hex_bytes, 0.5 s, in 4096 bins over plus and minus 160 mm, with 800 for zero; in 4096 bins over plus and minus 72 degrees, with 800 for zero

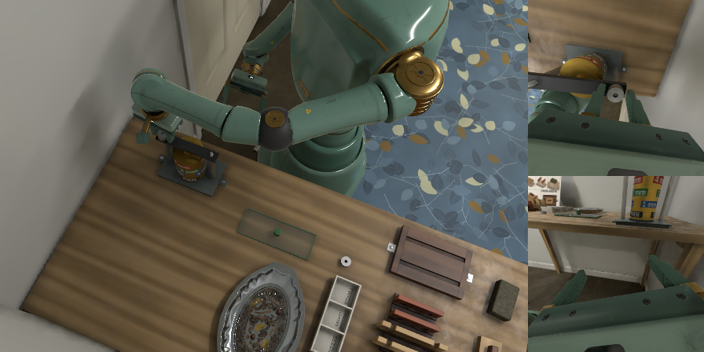R 6 1315 780, -20 13 -97, -95 -26 16, 110. L -197 1108 579, -1 100 0, -88 -1 47, 37. Base. Camera 2083, 5 92 39, 100 -6 0

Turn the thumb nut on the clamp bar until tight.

8008008008008008000007FF7FA8027FC7FA163AA2800800800
